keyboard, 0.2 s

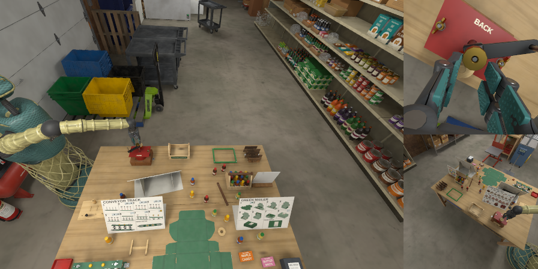R -516 1261 995, 0 100 -1, -95 -1 -30, 35. Base. Camera 1518, 4 75 66, 100 -6 0

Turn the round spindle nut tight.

> d6 s12 x1
